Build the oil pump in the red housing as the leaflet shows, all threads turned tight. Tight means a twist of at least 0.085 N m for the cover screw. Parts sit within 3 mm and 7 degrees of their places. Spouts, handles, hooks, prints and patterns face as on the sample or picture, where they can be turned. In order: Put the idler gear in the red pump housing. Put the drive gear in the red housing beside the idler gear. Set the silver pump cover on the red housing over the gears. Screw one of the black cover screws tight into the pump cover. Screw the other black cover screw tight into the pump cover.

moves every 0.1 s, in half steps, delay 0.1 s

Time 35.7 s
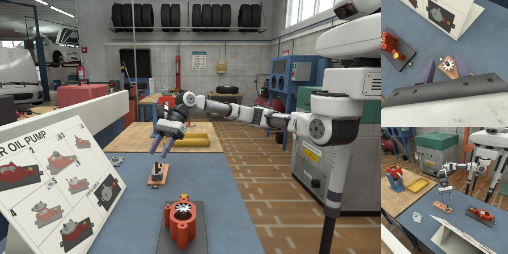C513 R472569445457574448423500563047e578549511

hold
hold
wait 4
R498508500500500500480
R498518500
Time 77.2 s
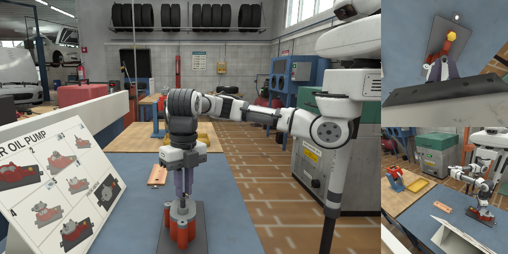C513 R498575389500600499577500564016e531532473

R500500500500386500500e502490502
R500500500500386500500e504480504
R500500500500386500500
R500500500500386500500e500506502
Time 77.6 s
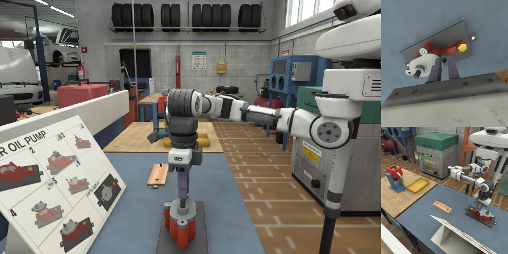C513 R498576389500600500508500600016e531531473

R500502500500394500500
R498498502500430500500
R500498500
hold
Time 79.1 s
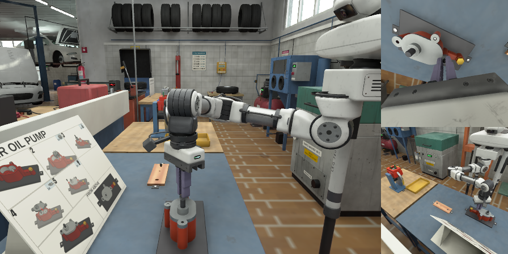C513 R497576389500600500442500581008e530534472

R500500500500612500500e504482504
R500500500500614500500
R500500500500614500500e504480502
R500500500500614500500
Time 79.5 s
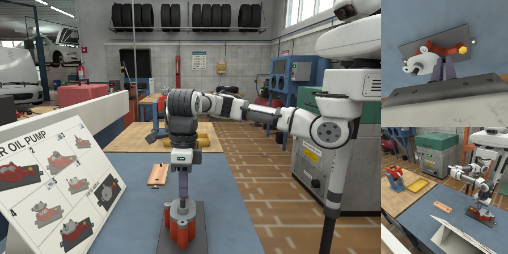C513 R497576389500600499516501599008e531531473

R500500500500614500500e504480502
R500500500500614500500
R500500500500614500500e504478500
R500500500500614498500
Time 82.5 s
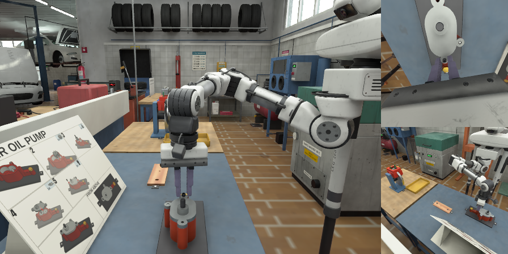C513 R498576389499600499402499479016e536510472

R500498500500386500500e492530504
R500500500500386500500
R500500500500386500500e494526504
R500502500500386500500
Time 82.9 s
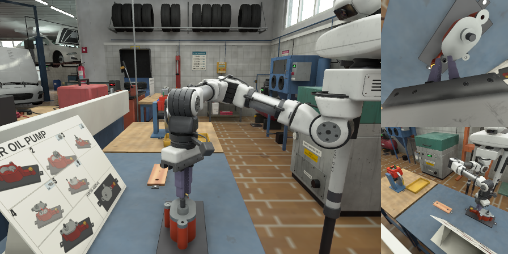C513 R498576389500600499447499415016e534517473

R500500500500386500500e494524500
R500500500500386500500
R500500500500386502500e494522498
R500500500500386502500
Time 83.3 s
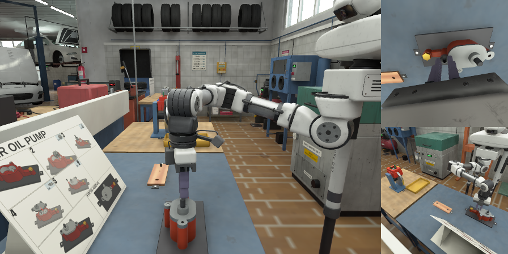C513 R498576389500600499524499403016e533522473

R500500500500386500500e494518496
R500500500500386500500
R500500500500386500500e496518498
R500502500500386502500
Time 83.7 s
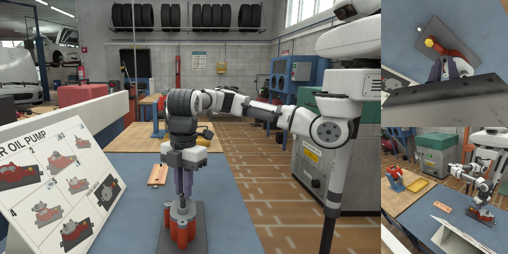C513 R497575389500600499587500450016e532527473

R500500500500386502500e496516496
R500500500500386500500
R500500500500386500500e498512500
R500502500500386500500
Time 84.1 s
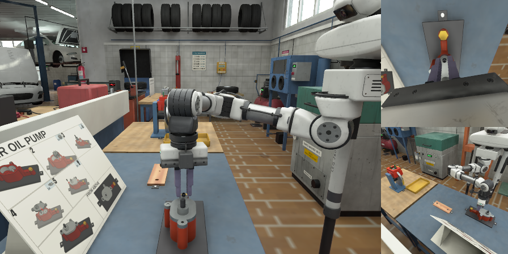C513 R498575389500600499596500528016e531531473

R500500500500386502500e498510498
R500500500500386502500
R500500500500386500500e500492498
R500500500500386500500e504480504
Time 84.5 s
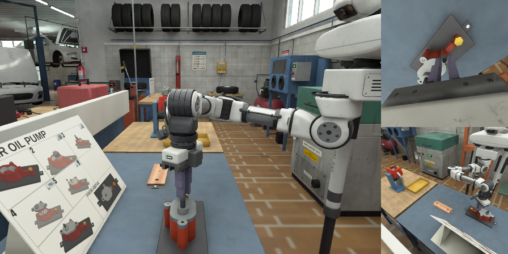C513 R497576389500600499546501589016e531534473

R500498500500386500500
R500500500500386500500e500506502
R500502500500392500500
R500500500500430502500
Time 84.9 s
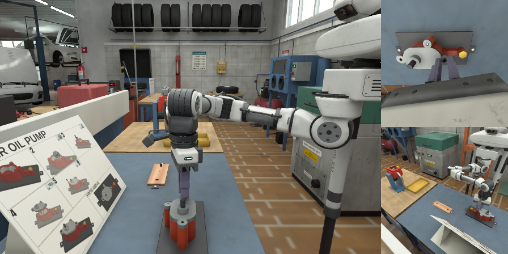C513 R498576389500600500468500595016e531533472

hold
R500500500500496500500
R500500500500500498490
hold
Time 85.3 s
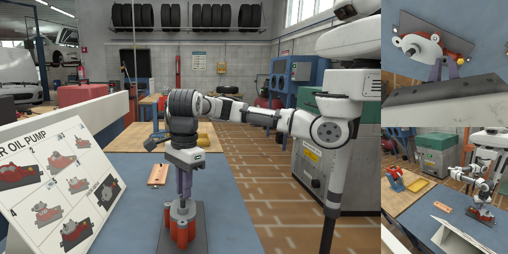C513 R498576389499600500441500580016e530534472

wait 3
R500500500500500500497
hold
hold
R500500500500544500500e502490502
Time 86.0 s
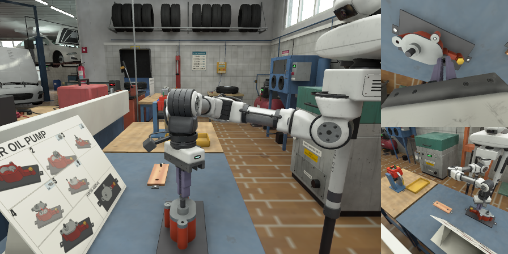C513 R498576389500600500441500580008e530534472

R500502500500590500500
R500500500500612500500e504482504
R500500500500614500500
R500500500500614500500e504484504
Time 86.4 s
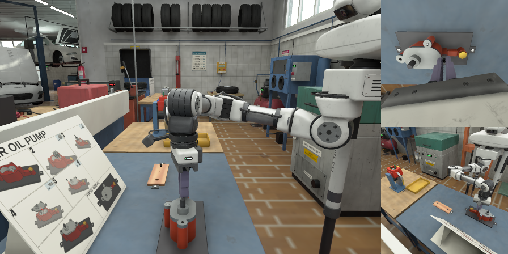C513 R498576389500600499486501599008e531532473

R500500500500614500500e504480502
R500502500500614500500
R500502500500614500500e504478500
R500500500500614498500
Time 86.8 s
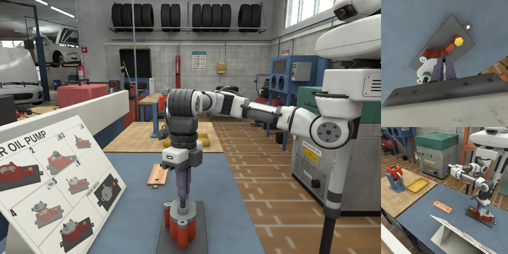C513 R498576389500600499562501579008e532528473

R500500500500614498500e504478500
R500500500500614500500
R500500500500614500500e506474500
R500500500500614500500
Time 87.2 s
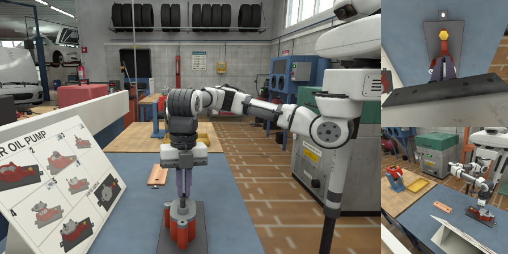C513 R498576389500600499599500510008e532524473

R500500500500614500500e506474498
R500500500500614498500
R500500500500614498500e508470498
R500500500500614500500
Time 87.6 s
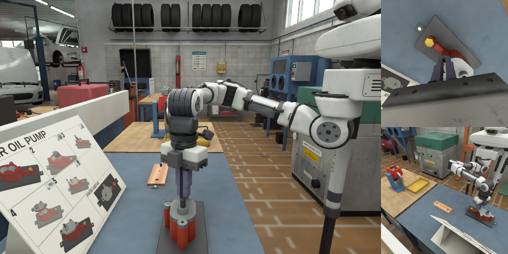C513 R498576389500600499576500435008e534519473

R500500500500614500500e508468496
R500500500500614500500
R500500500500614500500e502494500
R500500500500614500500
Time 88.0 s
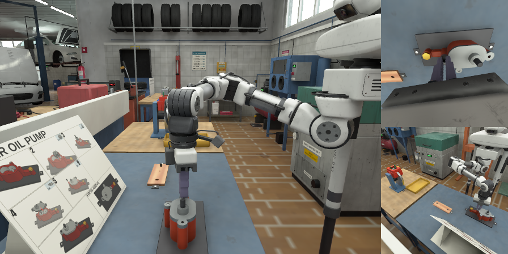C513 R498576389500600499506499400008e535513472

R500500500500614498500
R500502500500614498500e498508502
R500502500500614500500
R500500500500614500500
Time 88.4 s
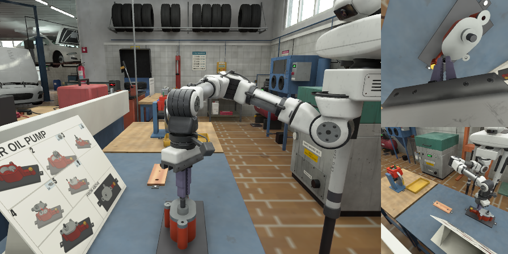C513 R498576389500600500432500426008e535513472

R500500500500608500508
R500500500500570500500e506480496
R500500500500528500500
hold
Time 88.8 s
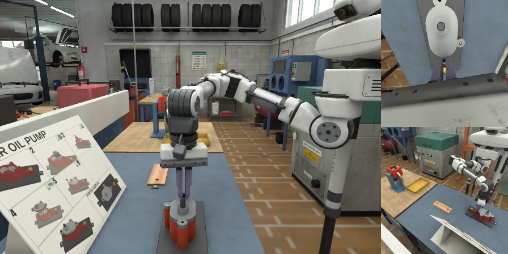C513 R498576389500600500401500487008e536510471

hold
R500500500500500500500
R500500500
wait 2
R500500500500456500500
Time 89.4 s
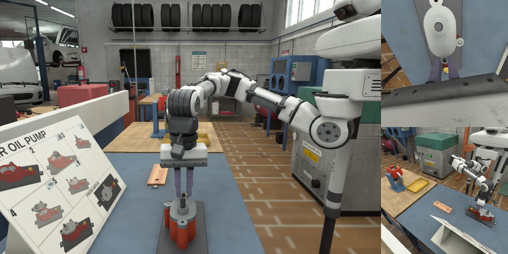C513 R498576389500600499401500489016e536510471

R500500500500410500500e492526504
R500500500500386500500
R500500500500386500500e492528504
R500502500500386500500
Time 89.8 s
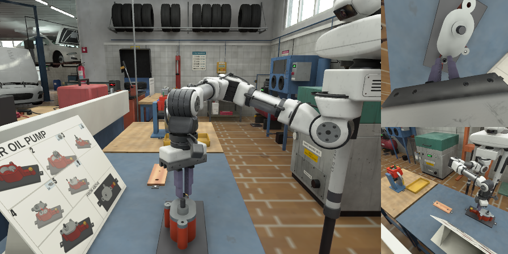C513 R498576389500600499424500435016e535514472

R500500500500386500500e492526500
R500500500500386500500
R500500500500386502500e494526502
R500500500500386500500
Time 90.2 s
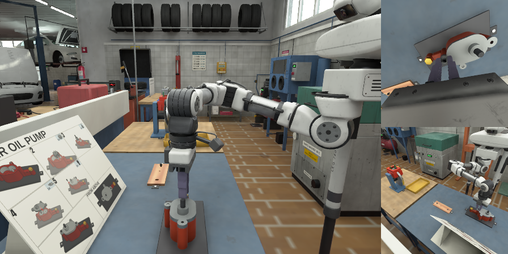C513 R498576389500600499495499400016e533520473

R500500500500386500500e496520502
R500500498500386500500
R500500500500386502500e496520500
R500500500500386500500
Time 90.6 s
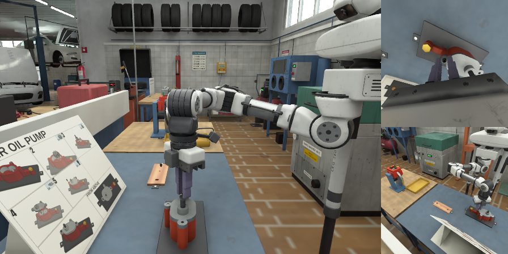C513 R498576389500600499568500427016e532525473

R500500500500386500500e496516498
R500502500500386500500
R500500500500386502500e498514500
R500500500500386500500
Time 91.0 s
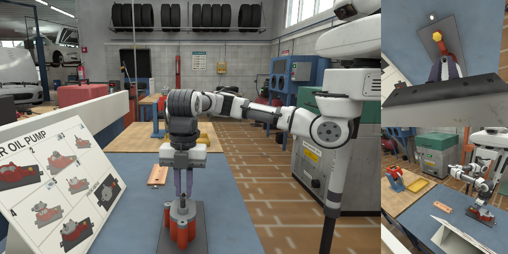C513 R498576389500600499600500498016e531529473

R500500500500386500500e498514500
R500500500500386500500
R500500500500386502500e498510498
R500500500500386502500
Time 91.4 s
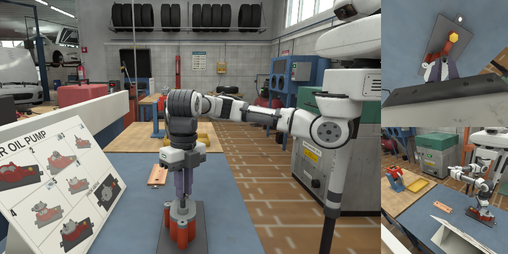C513 R498576389500600499570500571016e531532473

R500500500500386500500e500506502
R500500500500386500500e504480504
R500500500500386500500
R500500500500386500500e500500500
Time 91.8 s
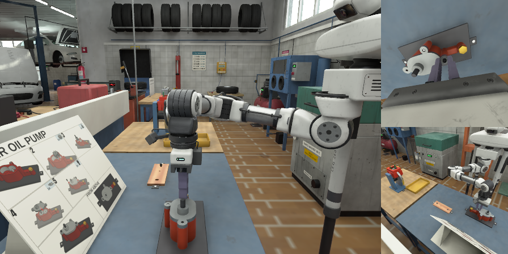C513 R498576389500600500498500600016e531533473

R500502500500394500500
R500500500500430500500
hold
hold
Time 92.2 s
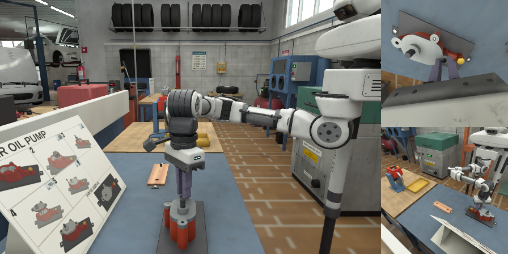C513 R498576389500600500441500581016e530534472

R500500500500500500491
hold
hold
hold
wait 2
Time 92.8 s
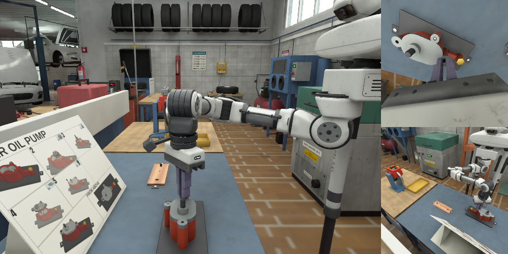C513 R498576389500600500440500580009e530534472

hold
R500500500498500500497
hold
R500500500500500500500
hold
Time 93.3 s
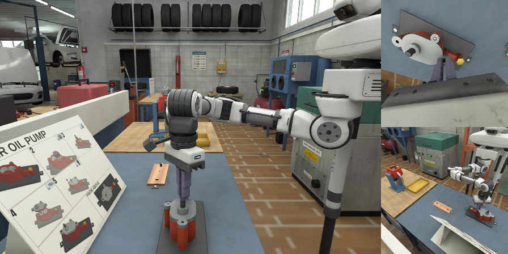C513 R498576389500600499440501580008e531534473

R500500500500508500500
R500502500500544500500e502490502
R500502500500586500500
R500502500500610500500e504482504
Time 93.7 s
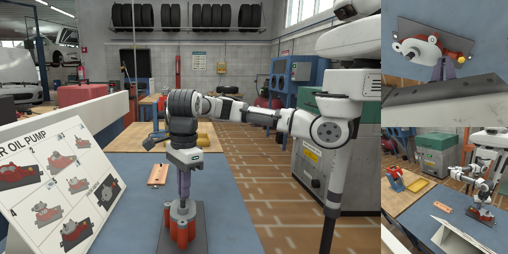C513 R498576389500600499458500591008e531533473

R500502500500614500500
R500502500500614500500e504478502
R500502500500614498500
R500502500500614498500e504480502
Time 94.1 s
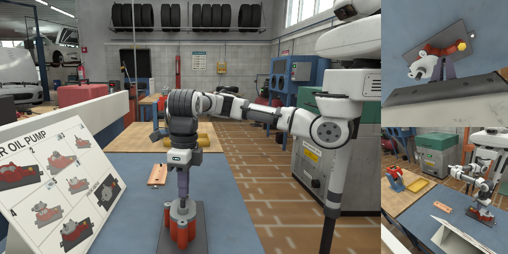C513 R498576389499600499536501593008e531530473

R500502500500614500500
R500502500500614500500e504478500
R500502500500614500500
R500502500500614498500e504478498
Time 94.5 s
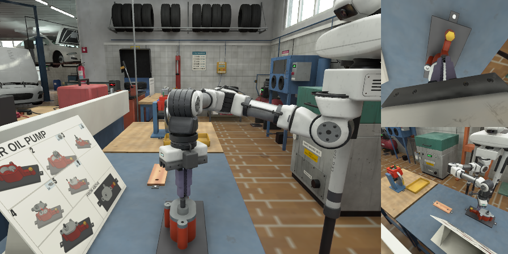C513 R498576389500600499592501539008e532526473

R500502500500614498500
R500502500500614500500e506474498
R500500500500614500500
R500500500500614500500e506474498
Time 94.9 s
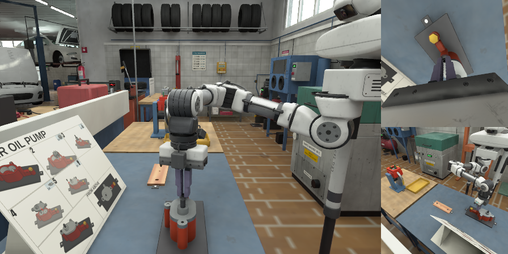C513 R498576389499600499592500461008e533521473

R500502500500614498500e506470496
R500502500500614498500
R500502500500614500500e508470496
R500500500500614500500
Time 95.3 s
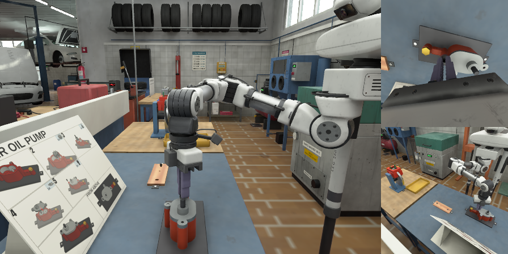C513 R498576389500600499535499407008e534516473

R500500500500614498500e502496500
R500500500500614498500
R500502500500614500500e500498500
R500502500500614500500e498508502
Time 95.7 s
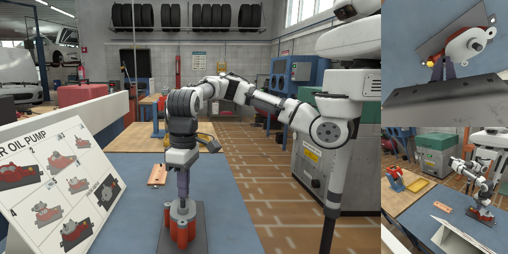C513 R498576389500600499457499410008e535513472

R500502500500614500500
R500502500500614498500
R500500500500608500508e506474492
R500500500500570500500
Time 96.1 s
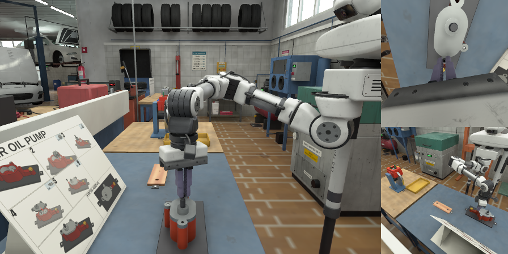C513 R498576389500600499405500468008e535512472

R500500500500528500500
hold
hold
hold
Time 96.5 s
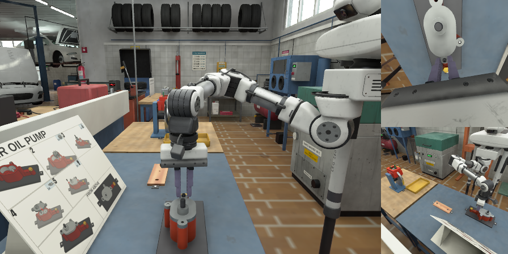C513 R498576389500600499401500489016e536510471

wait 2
R500500500500456500500
R500500500500410500500e492524502
R500502500500388500500
R500500500500386500500e492528504
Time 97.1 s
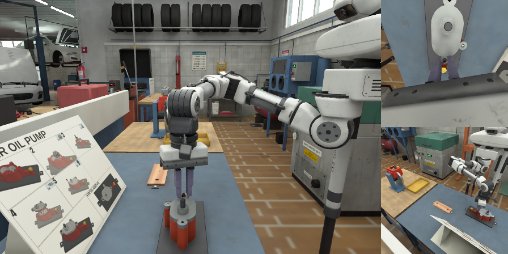C513 R498576389500600499408500460016e535513472

R500500500500386500500
R500500500500386500500e494526504
R500502500500386500500
R500500500500386500500e494524502
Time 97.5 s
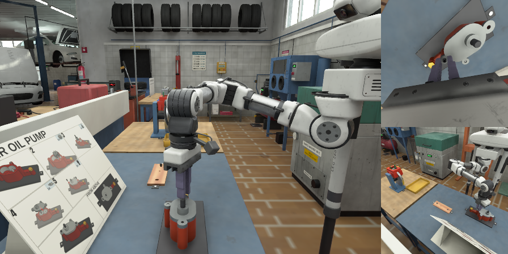C513 R498576389500600499465499406016e534519473

R500500500500386502500
R500500500500386502500e496518500
R500500498500386500500
R500500500500386500500e496520500
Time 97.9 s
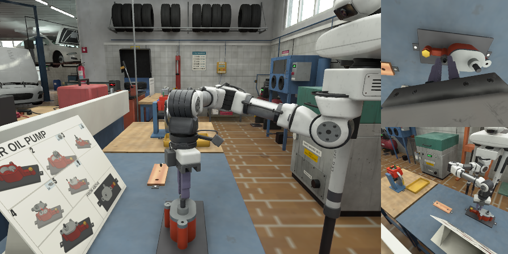C513 R498576389499600499543500410016e533524473

R500500500500386500500
R500500500500386500500e496518498
R500500500500386500500
R500500500500386502500e496516496
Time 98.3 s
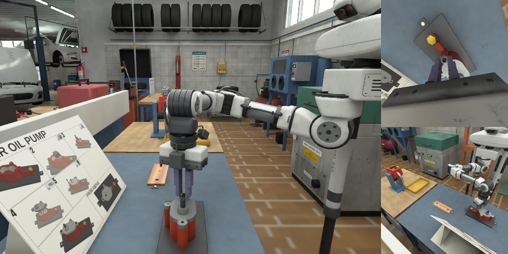C513 R498576389500600499595500469016e532528473

R500500500500386502500
R500500500500386500500e498512500
R500502500500386500500
R500500500500386500500e498510498
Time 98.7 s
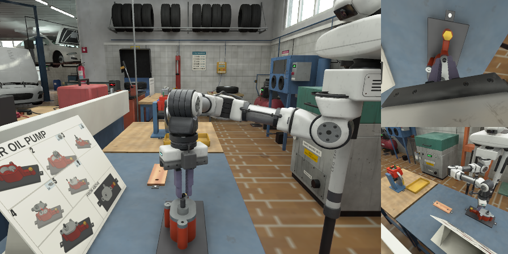C513 R498576389500600499588500547016e531532473

R500500500500386502500
R500500500500386502500e498512498
R500500500500386500500e502488502
R500500500500386500500e504478504
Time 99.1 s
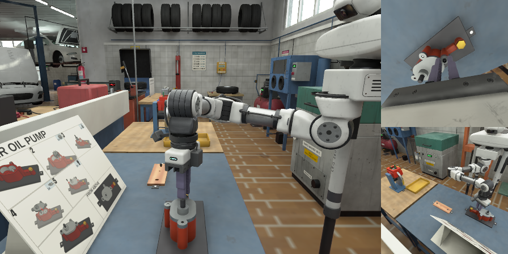C513 R498576389499600499528501596016e530535473

R500500500500386500500
R500500500500392500500e498510498
R500500500500430500500
hold
